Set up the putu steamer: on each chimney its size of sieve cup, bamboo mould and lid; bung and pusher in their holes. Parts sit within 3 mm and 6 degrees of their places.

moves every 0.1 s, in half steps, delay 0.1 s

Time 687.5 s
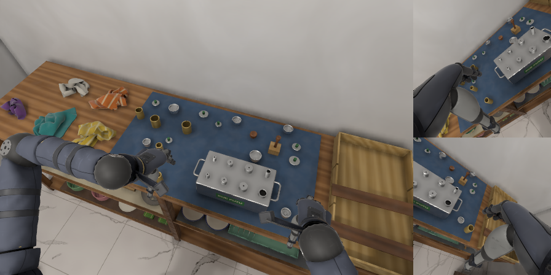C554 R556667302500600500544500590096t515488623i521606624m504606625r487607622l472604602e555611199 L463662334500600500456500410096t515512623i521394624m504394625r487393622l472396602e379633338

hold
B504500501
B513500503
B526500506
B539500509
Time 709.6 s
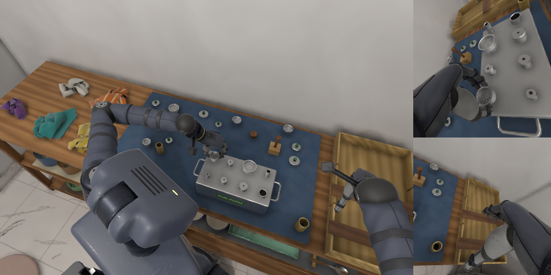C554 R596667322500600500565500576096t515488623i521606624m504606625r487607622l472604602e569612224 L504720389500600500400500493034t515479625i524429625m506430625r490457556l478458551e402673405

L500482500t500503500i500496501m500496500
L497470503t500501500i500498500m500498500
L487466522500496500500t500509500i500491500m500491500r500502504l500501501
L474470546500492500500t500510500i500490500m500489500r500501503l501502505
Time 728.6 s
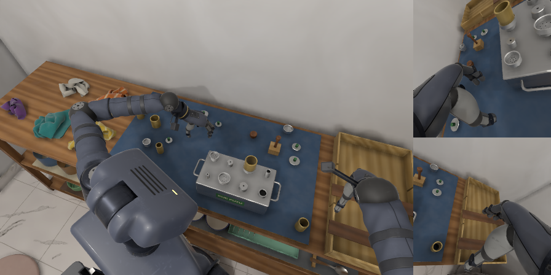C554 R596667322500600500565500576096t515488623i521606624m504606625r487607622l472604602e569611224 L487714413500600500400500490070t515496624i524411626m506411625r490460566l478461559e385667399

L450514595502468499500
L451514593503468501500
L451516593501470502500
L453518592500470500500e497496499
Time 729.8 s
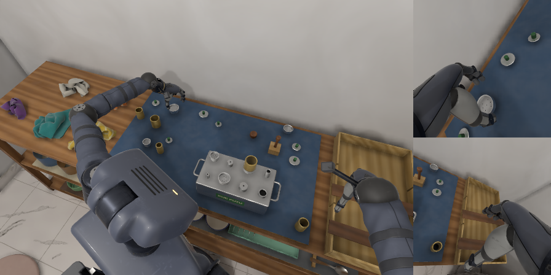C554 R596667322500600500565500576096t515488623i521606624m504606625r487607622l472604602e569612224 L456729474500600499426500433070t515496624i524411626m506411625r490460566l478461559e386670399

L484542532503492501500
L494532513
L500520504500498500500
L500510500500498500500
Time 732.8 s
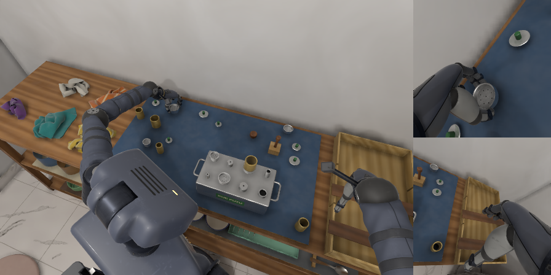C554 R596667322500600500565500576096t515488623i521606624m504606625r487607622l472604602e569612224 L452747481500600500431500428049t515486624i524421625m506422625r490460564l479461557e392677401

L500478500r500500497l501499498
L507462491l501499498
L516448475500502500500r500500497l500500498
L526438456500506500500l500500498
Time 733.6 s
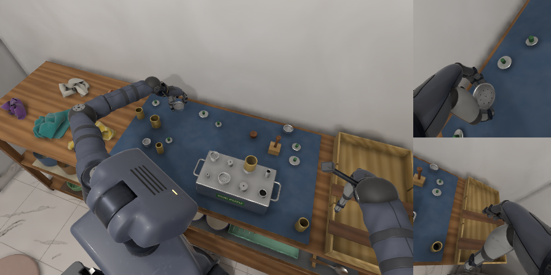C554 R596667322500600500565500576096t515488623i521606624m504606625r487607622l472604602e569611224 L461728466500600501427500432049t515486624i524421625m506422625r491459558l479460552e384669398

L553454418497510499500
L554458416498510501500
L554460416500510500500t500485498r500499499l500499499
L554462416500512500500
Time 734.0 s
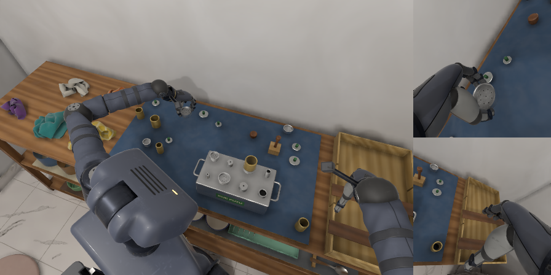C554 R596667322500600500565500576096t515488623i521606624m504606625r487607622l472604602e569611224 L473718448500600500422500437049t515486624i524421625m506422625r490458557l479459552e382667397

L556464415498512501500
L556466415497512499500
L556468415498512501500e527492515
L555470413498512501500
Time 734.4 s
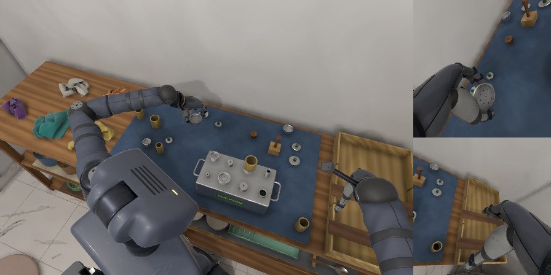C554 R596667322500600500565500576096t515488623i521606624m504606625r487607622l472604602e569611224 L485711429500600500417500444049t515486624i524421625m506422625r490458556l478458551e385666399

L555472413500512500500
L555474413500512500500
L557476412500512500500
L557478412500512500500
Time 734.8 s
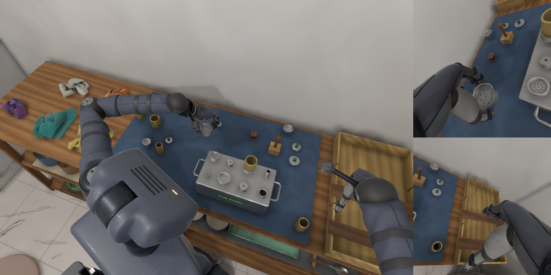C554 R596667322500600500565500576096t515488623i521606624m504606625r487607622l472604602e569611224 L497704410500600500412500452049t515486624i524421625m506422625r490458556l478458551e394666403

L556480411498512501500e572492520
L556484411498512501500e579490517
L558486410500510500500e587494515
L558490410499510498500e589496509
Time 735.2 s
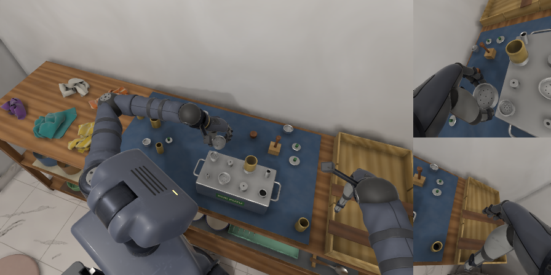C554 R596667322500600500565500576096t515488623i521606624m504606625r487607622l472604602e569612224 L510701390499600500408500460049t515486624i524421625m506422625r490458556l478458551e410665408

L556496411499510498500
L556502411500510500500
L556510411500508500500
L553522418500508500500
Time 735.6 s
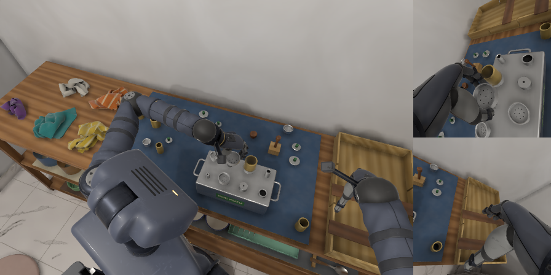C554 R596667322500600500565500576096t515488623i521606624m504606625r487607622l472604602e569612224 L522700371500600500406500467049t515486624i524421625m506422625r490458556l478458551e431664409

L545536427500508500500
L534546447
L520550467499504498500e528522489
L507542485e509516495
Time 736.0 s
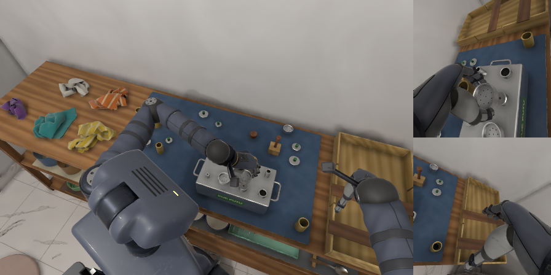C554 R597667322500600500565500576096t515488623i521606624m504606625r487607622l472604602e569612224 L532709356500600500404500471049t515486624i524421625m506422625r490458556l478458551e448668405

L500528496e499516498
L500516500
L500506500
hold
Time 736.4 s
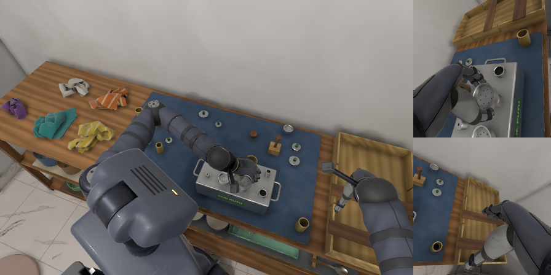C554 R596667322500600500565500576096t515488623i521606624m504606625r487607622l472604602e569611224 L532714355500600500404500472049t515486624i524421625m506422625r490458556l478458551e449672404

hold
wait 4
L498500501
hold
hold
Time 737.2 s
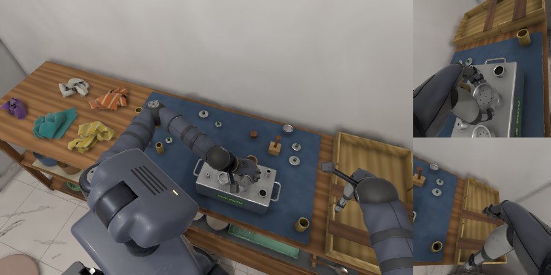C554 R596667322500600500565500576096t515488623i521606624m504606625r487607622l472604602e569611224 L532714355500600500404500472049t515486624i524421625m506422625r490458556l478458551e449672404

hold
L499502498
L499504498
L499508498
L499510498
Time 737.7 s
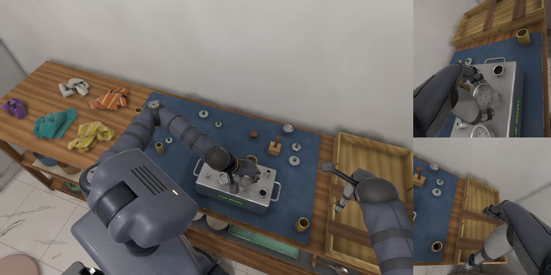C554 R596667322500600500565500576096t515488623i521606624m504606625r487607622l472604602e569611224 L532715355500600500404500472049t515486624i524421625m506422625r490458556l478458551e449672404

L499510498
L500510500
L500512500
L500512500
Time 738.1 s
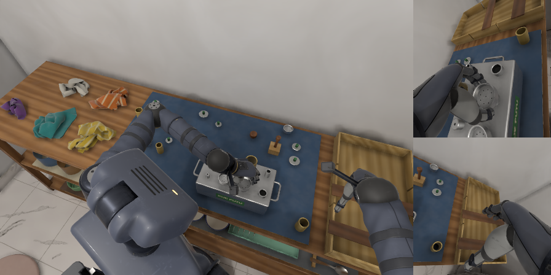C554 R596667322500600500565500576096t515488623i521606624m504606625r487607622l472604602e569611224 L532717355500600500404500472049t515486624i524421625m506422625r490458556l478458551e449674404

L500512500
L500512500
L500508500
hold
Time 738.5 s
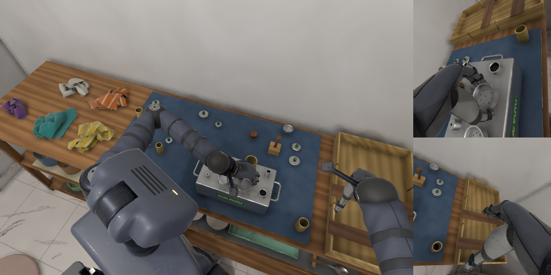C554 R596667322500600500565500576096t515488623i521606624m504606625r487607622l472604602e569611224 L532720355500600500404500472049t515486624i524421625m506422625r490458556l478458551e449675404

hold
Lt501488499i500506500m499506499
Lt501495500i500502500m500502500
L500496500t500501500i500499500m500499500
L500494500t500502500i500498500m501498500
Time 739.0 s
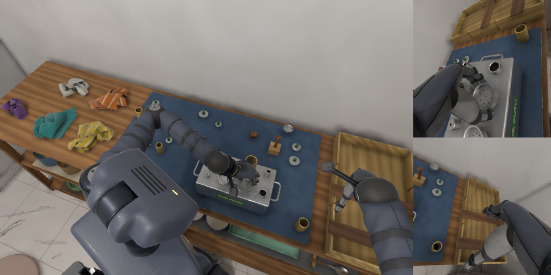C554 R596667322500600500565500576096t515488623i521606624m504606625r487607622l472604602e569611224 L532720355500600500404500472050t515486624i524421626m506421625r490458556l478458551e449676404

L500484500t500503500i500497500m500497500
L497468499t500497500i500501500m500501500r500502510l501503509
L499448498t501490499i499505499m500505499r500502508l501502507
L499432503t501485498i499508499m500508498r500500504l500501503
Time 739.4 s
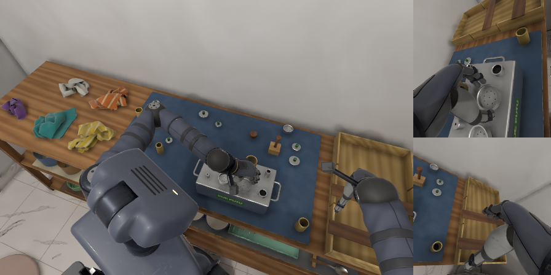C554 R596667322500600500565500576096t515488623i521606624m504606625r487607622l472604602e569611224 L532715355501600500404501472052t515487624i524420625m506420625r490459561l479461555e449674404

L494420517501498502500t500495500i500506500m500506500r500500503l500500502
L487418539t499498501e476448511
L478440566498496501500t499500501i501503500m500503501e448462515
L471468588498494501500t500497500i500504500m500504500l500500501e424484520
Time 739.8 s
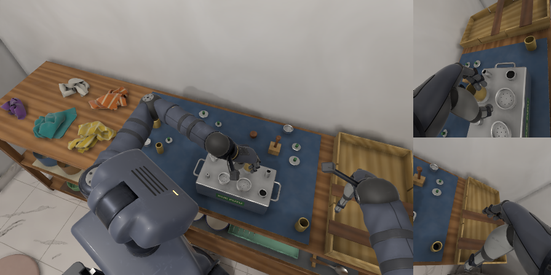C554 R596667322500600500565500576096t515488623i521606624m504606625r487607622l472604602e569612224 L530698361500600501404500471037t515478624i524427625m506427625r490460566l479461559e447664406

L466490598500494500500t500497500i500504500m500504500
L466504598500494500500i500499500m500501500
L468512597500494500500t500493499i500502500m500502500r500500499l500500499
L468520597500494500500t500498500i500501500m500501500r499500500l501500500
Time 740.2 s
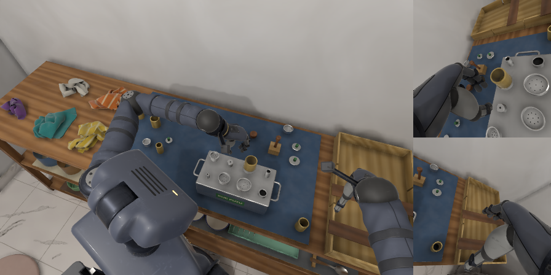C554 R596667322500600500565500576096t515488623i521606624m504606625r487607622l472604602e569612224 L523697382500600500406500466030t515475624i524429625m506430625r490460566l479461559e430663409

L466524596500492500500t500494498i499504499m500503499r500500498l500500499e437508498
L466528596500492500500t500503500i500501500m500500501r500500501l500500501e445508495
L467530595502492499500m500500501e449510494
L469532595502492499500t500504501r500500501
